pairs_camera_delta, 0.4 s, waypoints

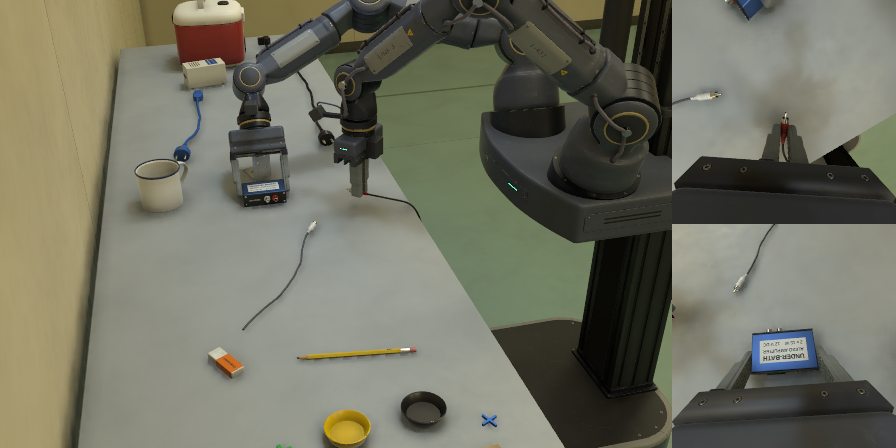R -148 -73 1542, 14 98 -13, -98 12 -15, 85. L 46 -69 1486, 3 87 50, 51 -44 74, 10. Camera 723, -3 -87 -50

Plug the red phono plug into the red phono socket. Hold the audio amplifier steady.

R: position x=+0 y=+0 z=+0 rotation rx=+0.0 ry=+0.0 rz=-0.1 grip=-10 | L: position x=-97 y=+6 z=-24 rotation rx=+0.8 ry=+25.8 rz=+14.5 grip=-10
